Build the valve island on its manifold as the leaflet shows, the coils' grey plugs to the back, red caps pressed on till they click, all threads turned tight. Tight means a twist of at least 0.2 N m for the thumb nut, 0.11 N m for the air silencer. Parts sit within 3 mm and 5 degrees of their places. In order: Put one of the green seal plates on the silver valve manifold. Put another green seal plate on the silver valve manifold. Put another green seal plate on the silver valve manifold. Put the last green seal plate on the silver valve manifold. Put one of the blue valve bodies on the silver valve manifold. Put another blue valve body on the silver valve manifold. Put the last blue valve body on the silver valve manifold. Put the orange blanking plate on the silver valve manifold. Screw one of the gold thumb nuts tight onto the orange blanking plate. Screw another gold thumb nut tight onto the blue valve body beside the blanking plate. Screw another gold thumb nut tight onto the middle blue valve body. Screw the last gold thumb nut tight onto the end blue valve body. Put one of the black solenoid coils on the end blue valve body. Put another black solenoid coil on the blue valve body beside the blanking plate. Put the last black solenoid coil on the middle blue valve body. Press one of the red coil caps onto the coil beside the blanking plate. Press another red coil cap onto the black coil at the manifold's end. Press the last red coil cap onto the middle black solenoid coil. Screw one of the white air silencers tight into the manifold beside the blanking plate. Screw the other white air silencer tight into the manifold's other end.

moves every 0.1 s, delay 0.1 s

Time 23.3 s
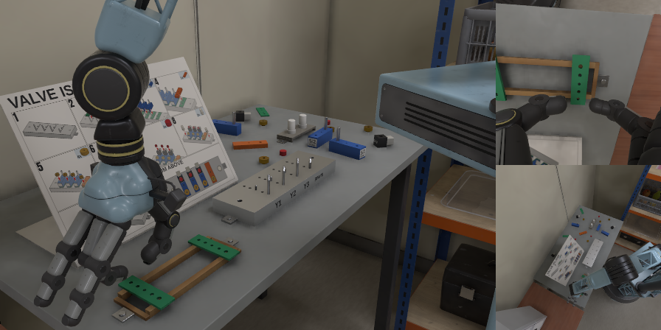C523 R463603393500600500440500420031t500471658i530625656m500526660r470625656e522435398

hold
hold
R499501501
R498503502500501501500
R497505502
R497505501
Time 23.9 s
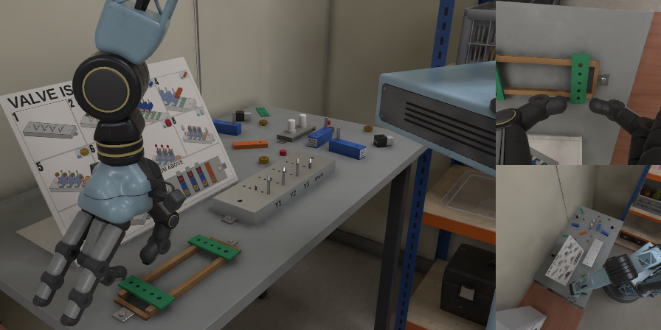C523 R462604394500600500439500420031t500471658i530625656m500526660r470625656e521435398

R498505501
R499505501
R500505500
R501504500
R501505500
